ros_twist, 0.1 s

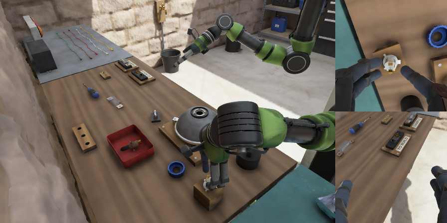R 530 -430 164, 62 -44 -65, -57 -82 0, 126, tips 0 -75 146, 12 74 147, -12 74 147. L 627 200 104, 7 0 -100, 3 -100 0, 31, tips 0 24 146, 12 -23 146, -12 -23 147. Camera 782 540 589, -13 -79 -59, -98 21 -7

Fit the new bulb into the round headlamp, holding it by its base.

right_twist: {linear: {x: 0.000, y: 0.000, z: 0.000}, angular: {x: 0.00, y: 0.00, z: 0.00}}
right_gripper: {position: 0.126}
right_thumb: {thumb_x: 0.000, thumb_y: 0.000, thumb_z: 0.000}
right_index: {index_x: 0.000, index_y: 0.000, index_z: 0.000}
right_middle: {middle_x: 0.000, middle_y: 0.000, middle_z: 0.000}
left_twist: {linear: {x: -0.005, y: 0.002, z: -0.059}, angular: {x: 0.00, y: 0.07, z: 0.00}}
left_gripper: {position: 0.031}
left_thumb: {thumb_x: 0.000, thumb_y: 0.000, thumb_z: 0.000}
left_index: {index_x: 0.000, index_y: 0.000, index_z: 0.000}
left_middle: {middle_x: 0.000, middle_y: 0.000, middle_z: 0.000}
